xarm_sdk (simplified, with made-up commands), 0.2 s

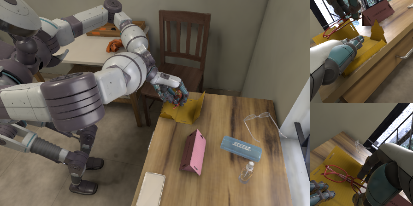R 749 15 864, 22 -11 -97, 96 -14 23, 36, tips 21 30 153, 30 85 154, 6 86 154. L 668 131 728, 4 -28 -96, -78 59 -20, 31, tips 73 -128 91, 37 -178 119, 2 -182 134. Base. Camera 766 -667 1548, -12 69 -71, 99 8 -10
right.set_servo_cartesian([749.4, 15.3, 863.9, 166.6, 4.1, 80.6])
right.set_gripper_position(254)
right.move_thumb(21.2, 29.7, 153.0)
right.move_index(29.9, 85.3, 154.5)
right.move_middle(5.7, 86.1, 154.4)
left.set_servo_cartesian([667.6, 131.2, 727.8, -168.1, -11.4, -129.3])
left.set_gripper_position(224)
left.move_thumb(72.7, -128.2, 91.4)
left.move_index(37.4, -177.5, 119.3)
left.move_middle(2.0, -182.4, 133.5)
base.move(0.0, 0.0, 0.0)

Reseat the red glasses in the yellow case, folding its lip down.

right.set_servo_cartesian([749.0, 15.4, 864.2, 166.6, 4.1, 80.6])
right.set_gripper_position(148)
right.move_thumb(21.4, 35.0, 152.0)
right.move_index(29.8, 81.8, 153.7)
right.move_middle(5.8, 84.0, 153.9)
left.set_servo_cartesian([635.6, 142.4, 739.7, -171.1, -11.9, -128.8])
left.set_gripper_position(230)
left.move_thumb(72.3, -128.5, 91.3)
left.move_index(37.3, -176.7, 119.4)
left.move_middle(4.5, -185.6, 130.5)
